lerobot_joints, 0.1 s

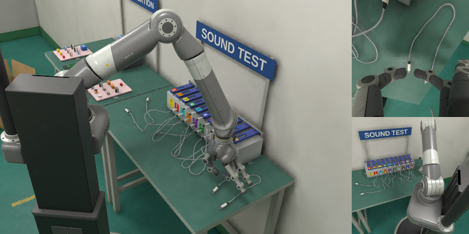R joints 66 54 -18 102 21 32 13, 143 -536 870, -2 -2 -100, -55 -83 3, 16, tips 0 -20 158, 30 119 162, 0 18 160, -30 125 157. Torso joints 889. Base. Camera -973 -443 1912, 82 7 -57, 9 -100 1
{"j1.pos": 66.4, "j2.pos": 53.6, "j3.pos": -17.6, "j4.pos": 102.1, "j5.pos": 20.6, "j6.pos": 31.8, "j7.pos": 12.5, "grip.pos": 10, "thumb_x.pos": 0.0, "thumb_y.pos": -20.5, "thumb_z.pos": 158.1, "index_x.pos": 30.3, "index_y.pos": 118.6, "index_z.pos": 162.3, "middle_x.pos": 0.0, "middle_y.pos": 18.3, "middle_z.pos": 160.1, "ring_x.pos": -30.3, "ring_y.pos": 124.8, "ring_z.pos": 156.9, "t1.pos": 888.9, "forward.pos": 0.0, "left.pos": 0.0, "turn_left.pos": 0.0}

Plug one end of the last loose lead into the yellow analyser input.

{"j1.pos": 67.0, "j2.pos": 54.5, "j3.pos": -16.8, "j4.pos": 102.2, "j5.pos": 21.7, "j6.pos": 29.8, "j7.pos": 12.5, "grip.pos": 10, "thumb_x.pos": 0.0, "thumb_y.pos": -20.4, "thumb_z.pos": 158.2, "index_x.pos": 30.3, "index_y.pos": 124.1, "index_z.pos": 156.7, "middle_x.pos": 0.0, "middle_y.pos": 18.4, "middle_z.pos": 160.0, "ring_x.pos": -30.3, "ring_y.pos": 124.6, "ring_z.pos": 157.6, "t1.pos": 889.1, "forward.pos": 0.0, "left.pos": 0.0, "turn_left.pos": 0.0}
